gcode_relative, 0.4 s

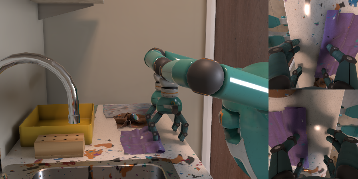R 395 -56 32, 0 0 -100, -100 -1 0, 76, tips 0 -48 146, 12 45 146, -12 45 147. L 397 54 31, 1 -1 -100, 100 -1 1, 75, tips 0 47 145, 12 -45 146, -12 -45 147. Base. Camera 637 1159 412, -11 -98 -18, -99 11 -1

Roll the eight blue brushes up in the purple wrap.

T1 G91 G1 X-3.8 Y0.0 Z0.9 A0.0 B0.0 C0.0 S74.9
T2 G91 G1 X-3.6 Y-0.1 Z0.3 A0.0 B0.0 C0.0 S75.0
